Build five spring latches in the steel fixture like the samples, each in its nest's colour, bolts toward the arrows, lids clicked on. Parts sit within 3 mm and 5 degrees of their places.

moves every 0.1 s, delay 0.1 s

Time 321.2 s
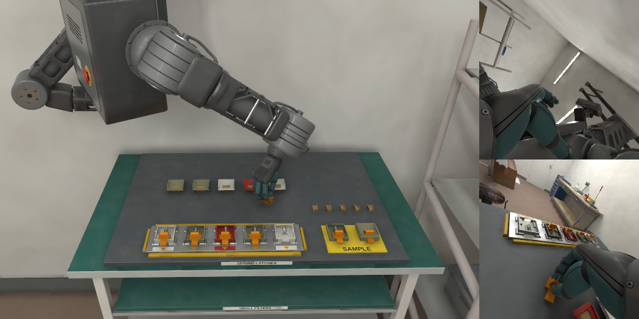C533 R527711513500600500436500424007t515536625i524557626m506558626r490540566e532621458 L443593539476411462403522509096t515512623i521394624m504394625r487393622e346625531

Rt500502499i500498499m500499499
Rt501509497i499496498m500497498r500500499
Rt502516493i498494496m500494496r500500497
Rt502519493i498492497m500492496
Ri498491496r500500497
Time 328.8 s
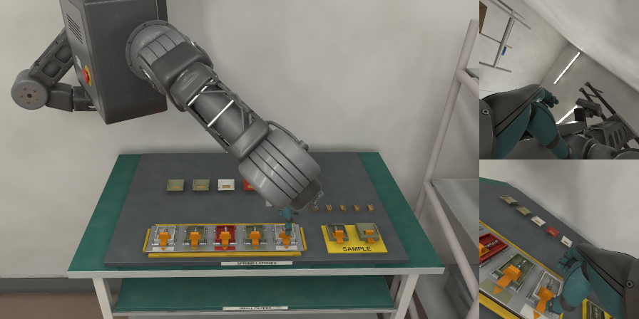C533 R537699472500600504487496599065t515507625i524587626m506587626r490541566e520597381 L443593538476411462403522509096t515512623i521394624m504394625r487393622e346625531

R500499558499462499500
R500499563499457499500
R500499566499455499500e529536574
R499499567499455499500e528527584
R499500566498455499500e521520593
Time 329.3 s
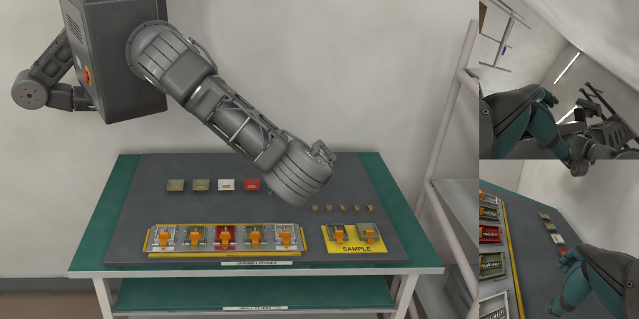C533 R537699505500600502422498562066t515506625i524588626m506587626r490541566e533616415 L443593539476411462403522509096t515512623i521394624m504394625r487393622e346625531

R498501564498456499500e512512599
R498504559499460499500
R498508550499467499500
R498513532499478500500
R499516516499488500500
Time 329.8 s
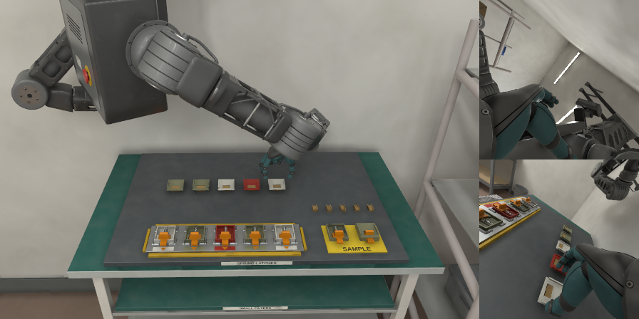C533 R536702533500600500400500502066t515506625i524588626m506587626r490541566e532619461 L443593539476411462403522509096t515512623i521394624m504394625r487393622e346625531

R500514504
R500509501
hold
hold
hold
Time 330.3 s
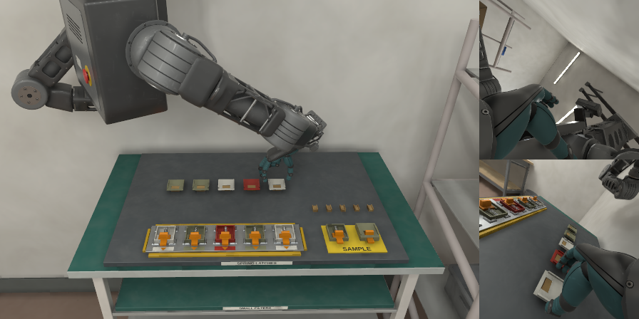C533 R536706534500600499400500499066t515506625i524588626m506587626r490541566e530620466 L443593539476411462403522509096t515512623i521394624m504394625r487393622e346625531

hold
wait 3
R501502500
R501505501501500500500
R500509501
R500512500
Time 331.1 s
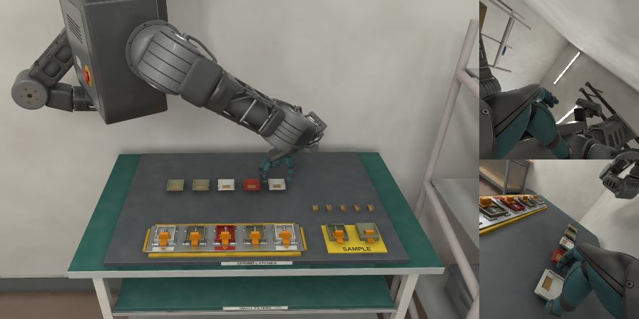C533 R536708534500600500400500499066t515506625i524588626m506587626r490541566e529621467 L443593539476411462403522509096t515512623i521394624m504394625r487393622e346625531

R500511500500499499500
R500507500
hold
hold
hold
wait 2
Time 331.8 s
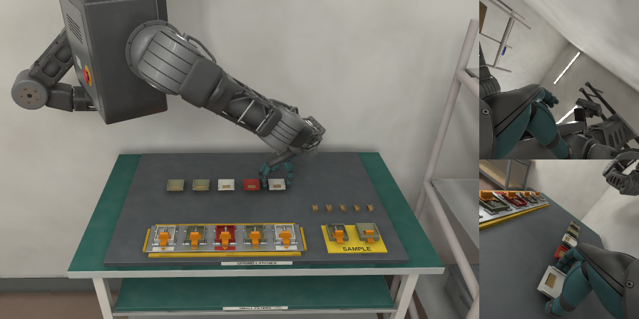C533 R536712534501600500400501498066t515506625i524588626m506587626r490541566e527622469 L443593539476411462403522509096t515512623i521394624m504394625r487393622e346625531

hold
R501500500
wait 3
Rt500512500i500489500m500488500
hold
Rt500511500i500489500m500489500
Rt500500499i499500499m500499499
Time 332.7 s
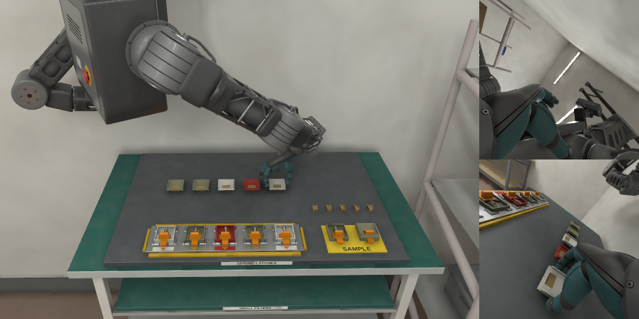C533 R537712534501600500400501498052t515512625i524580626m506579626r490541566e527622469 L443593539476411462403522509096t515512623i521394624m504394625r487393622e346625531

Rt501507499i499498499m500497498r500500499
Rt501515498i499495499m500494498r500500497
Rt501519498i499493499m500492498
Rt501517498i499492499r500500497
Rt501518498i499491499m500490498r500500497
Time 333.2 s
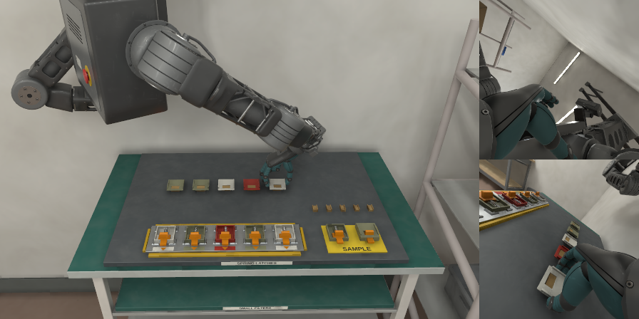C533 R537712534501600500400501498051t515513624i524580625m506579625r490541563e527622469 L443593539476411462403522509096t515512623i521394624m504394625r487393622e346625531

hold
R500498500r500500497
R500494500r500501497
R500486496
R501476488
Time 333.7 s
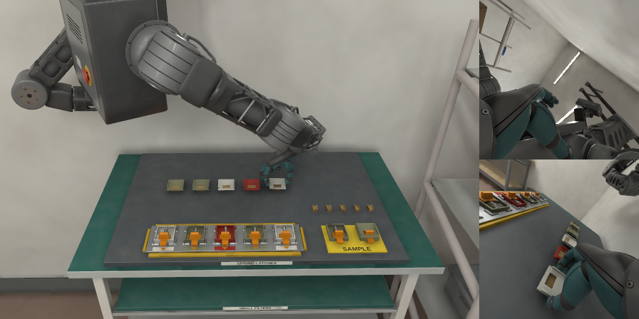C533 R536710534501600500400501498051t515513624i523579625m506579625r490541558e529621466 L443593539476411462403522509096t515512623i521394624m504394625r487393622e346625531

R501473472t500518497i500491499r500501498e521491455
R501477454e521490441
R500485439e515491433
R500493432e507491433
R500499430e501490436
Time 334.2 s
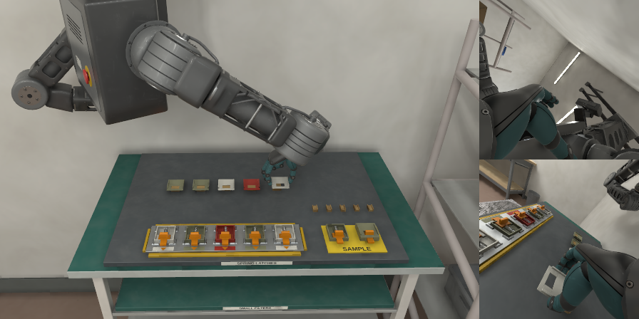C533 R537699513502600500400502498051t514513624i524579625m506579625r490542556e538616436 L443593539476411461403522509096t515512623i521394624m504394625r487393622e346625531

R500501430499500501500e496487439
R500501432e493486445
R500502437e491485451
R500506449e491488464
R500509467
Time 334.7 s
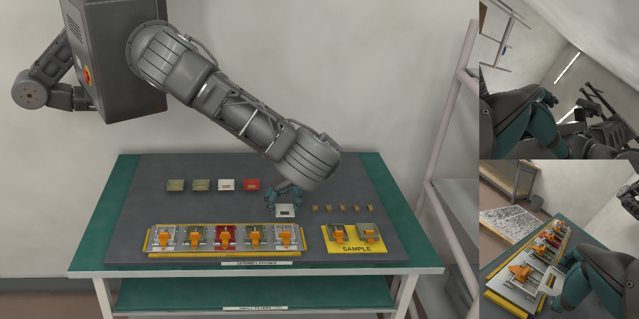C533 R537699477501600500400501498051t514513624i524579625m506579625r490542556e534609408 L443593539476411461403522509096t515512623i521394624m504394625r487393622e346625531

R500509483
R500506494
R500503498
hold
R500501501
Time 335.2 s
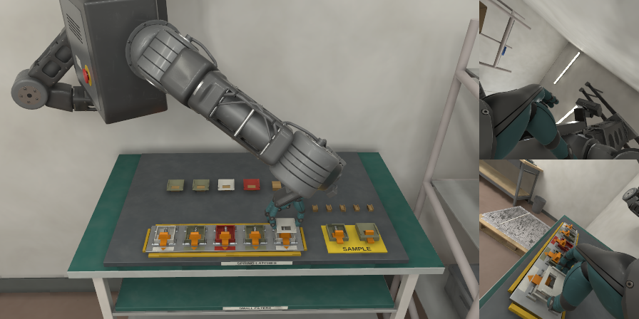C533 R537703470501600500400501498051t514513624i524579625m506579625r490542556e533609406 L443593539476411462403522509096t515512623i521394624m504394625r487393622e346625531

hold
hold
Rt502518497r500501499
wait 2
R500501500
R500502500
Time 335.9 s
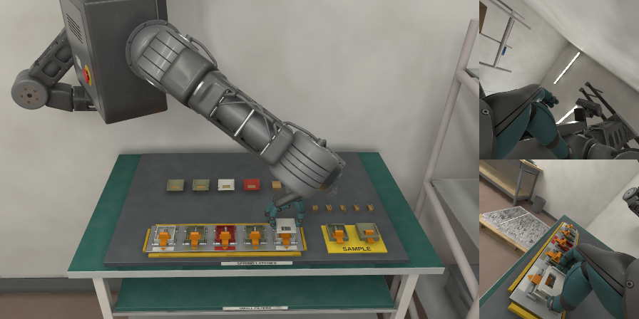C533 R537703471501600499400501498051t515513624i524579625m506579625r490543555e533609406 L443593539476411462403522509096t515512623i521394624m504394625r487393622e346625531

R499505500
R499508500501500500500
R499510500
R500510500
R500507500
